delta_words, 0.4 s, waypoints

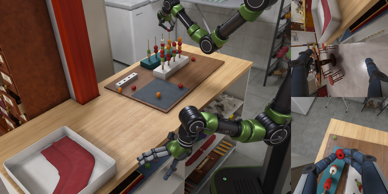R 114 636 1756, 23 86 46, 93 -5 -36, 15, tips 0 -16 145, 12 17 146, -12 17 146. L -13 759 659, -78 60 -20, 58 80 15, 126, tips 0 75 145, 12 -74 147, -12 -74 147. Base. Camera 861, -3 56 83, 100 6 0

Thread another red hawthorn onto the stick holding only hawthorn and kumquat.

R right 2 up 1 away 4 tipnear 8 tipleft 4 close 15t500506498i500494498m500494498 L right 0 tipaway 0 B500500500
